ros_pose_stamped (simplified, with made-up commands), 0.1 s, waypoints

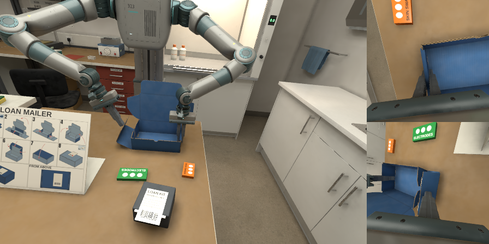R 459 -60 882, 1 47 -88, -1 -88 -47, 0. L 463 251 805, 0 0 -100, -1 -100 0, 9. Base. Camera 1227 206 1388, -85 6 -52, 1 100 9
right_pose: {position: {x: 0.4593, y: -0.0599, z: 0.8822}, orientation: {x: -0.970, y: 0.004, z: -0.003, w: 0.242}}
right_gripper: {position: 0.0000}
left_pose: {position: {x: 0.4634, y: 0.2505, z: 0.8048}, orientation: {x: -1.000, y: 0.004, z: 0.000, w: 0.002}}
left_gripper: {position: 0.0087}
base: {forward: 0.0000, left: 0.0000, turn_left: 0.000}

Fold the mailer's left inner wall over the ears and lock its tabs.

right_pose: {position: {x: 0.4605, y: -0.0194, z: 0.8645}, orientation: {x: -0.964, y: 0.004, z: -0.003, w: 0.264}}
right_gripper: {position: 0.0400}
left_pose: {position: {x: 0.4636, y: 0.2490, z: 0.7983}, orientation: {x: -1.000, y: 0.004, z: 0.000, w: 0.001}}
left_gripper: {position: 0.0068}
base: {forward: 0.0002, left: -0.0004, turn_left: 0.000}
